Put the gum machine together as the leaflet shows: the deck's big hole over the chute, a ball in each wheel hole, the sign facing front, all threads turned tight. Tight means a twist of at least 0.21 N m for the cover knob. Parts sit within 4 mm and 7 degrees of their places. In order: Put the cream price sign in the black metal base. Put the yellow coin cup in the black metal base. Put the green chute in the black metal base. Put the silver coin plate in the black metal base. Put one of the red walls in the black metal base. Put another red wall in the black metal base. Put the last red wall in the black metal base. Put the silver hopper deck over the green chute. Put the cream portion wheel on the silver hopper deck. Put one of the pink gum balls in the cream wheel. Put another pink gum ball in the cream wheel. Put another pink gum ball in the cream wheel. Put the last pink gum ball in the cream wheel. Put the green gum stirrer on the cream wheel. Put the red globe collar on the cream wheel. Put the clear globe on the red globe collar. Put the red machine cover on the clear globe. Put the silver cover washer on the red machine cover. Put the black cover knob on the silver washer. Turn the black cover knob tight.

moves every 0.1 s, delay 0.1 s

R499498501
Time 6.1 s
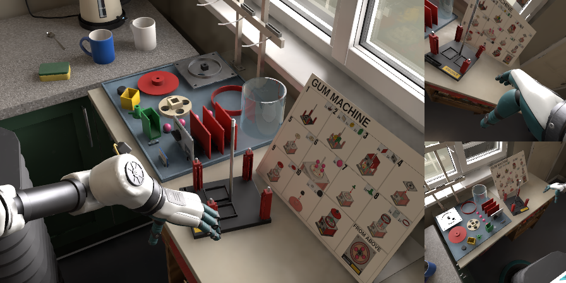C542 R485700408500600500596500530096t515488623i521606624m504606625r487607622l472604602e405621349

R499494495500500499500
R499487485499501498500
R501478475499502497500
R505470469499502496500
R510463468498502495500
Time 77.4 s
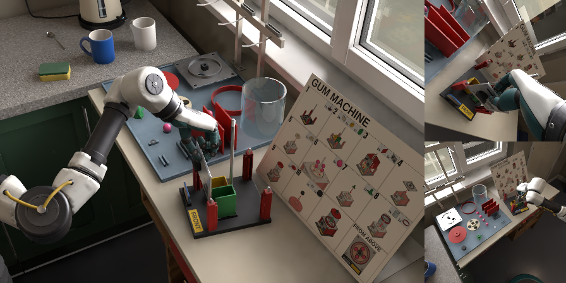C542 R493699461511595472591502542000t515541624i520557625m504555623r490540566l479539559e420684406

R497501505
R498499502498500499500
hold
hold
R498497500
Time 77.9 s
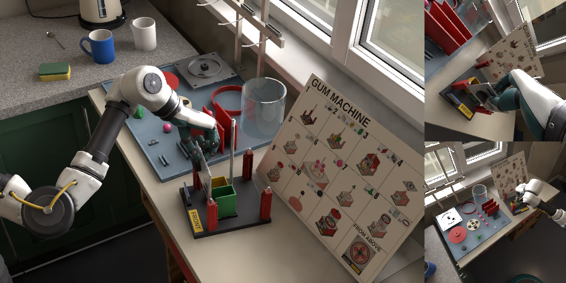C542 R493699462512594468591502542000t515541624i520557625m504555623r490540566l479539559e419690412

hold
hold
hold
R499506500
R499515500500501500500
R499524500
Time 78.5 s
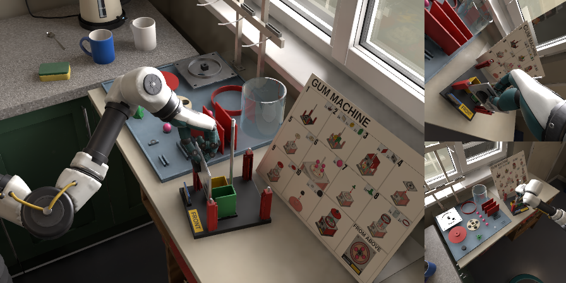C542 R493701462512594468591502542000t515541624i520557625m504555623r490540566l479539559e419690412

R499527501
R499528501
R498525500
R498519500
R498513500
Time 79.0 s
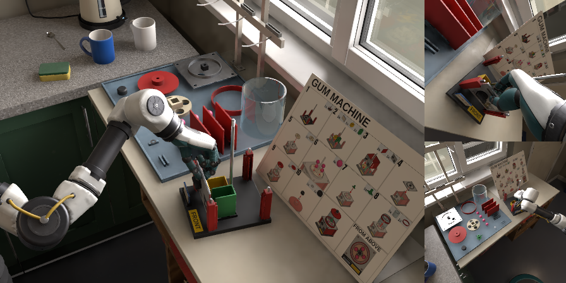C542 R493715462512594468591503541000t515541624i520557625m504555623r490540566l479539559e416695410

R499507501
R499503501
hold
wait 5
R498498501
hold
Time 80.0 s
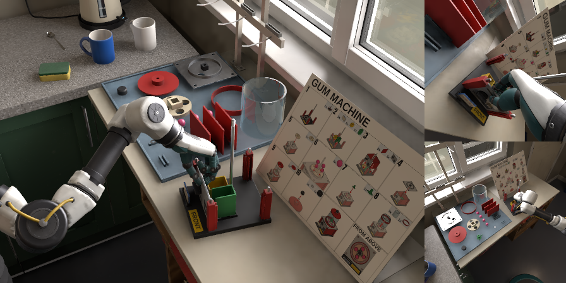C542 R493719462512594468591503541000t515541624i520557625m504555623r490540566l479539559e414698410

hold
Rt499502499i501497499m500498499
Rt501500500i500499500m500499500
Rt500498500i500502500m500502500
R498496501t500497500i499504500m500504500
R498488503t500493500i500506500m500507501
R497479506t500493500i502506500m501507501
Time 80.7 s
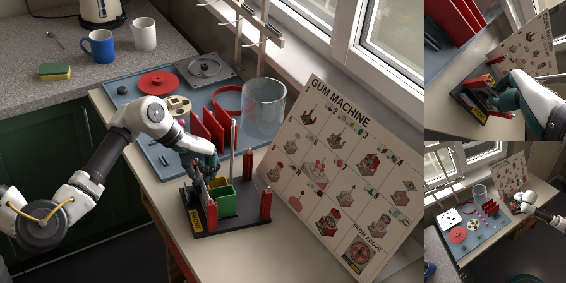C542 R492719462512594468591503541005t515538624i520559625m504556623r490540566l479539559e414698410

R494473514500499499500i503502500m502503501
R492471523499499498500m502501501
R493474538498498496500i502499500
R496479552497496494500
R498486560496495494500
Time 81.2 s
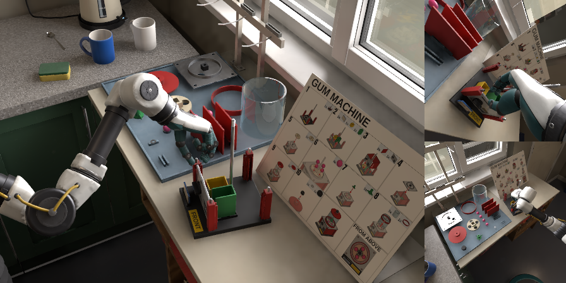C542 R491707471515593468590500543016t515531624i523563625m506562625r490540566l479539559e415702426

R501491561495496495500
R503497560494496496500
R503500560494495497500
R499505554495495498500
R496509546496496499500
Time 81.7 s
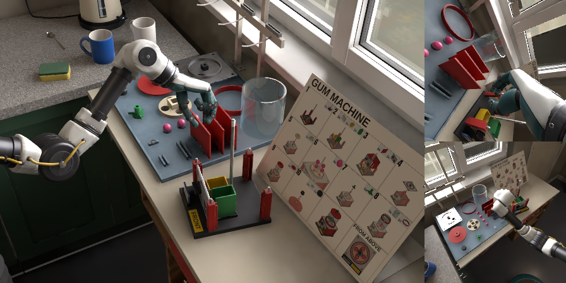C542 R492704502524589461587498550016t515531624i523563625m506562625r490540566l479539559e406700466

R494514530497498499500
R495515516
R496512506
R498505501500500500500
R498500500
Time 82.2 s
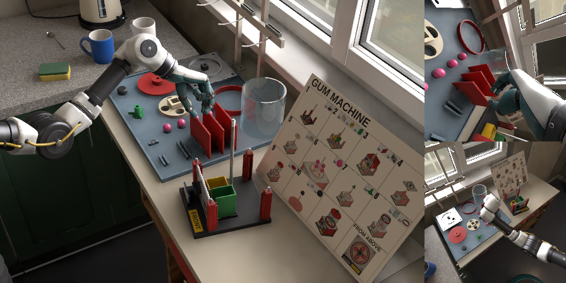C542 R490710516526587458585500553016t515531624i523563625m506562625r490540566l479539559e401697477

hold
hold
hold
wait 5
R499498498
hold
